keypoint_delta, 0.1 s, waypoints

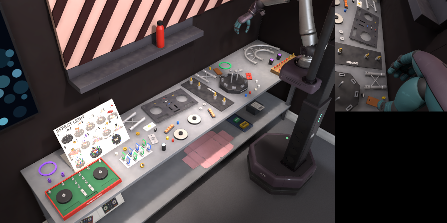R 539 1134 2147, -2 100 -1, -97 -2 -24, 54, tips 15 12 124, 21 81 126, 4 81 125, -12 82 122, -28 84 110. Base. Camera 1588, -1 67 75, 100 1 0

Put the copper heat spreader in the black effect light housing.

R499540500507499501498499499t500500500i500500500m500500500r500500500l500501500 B500500500
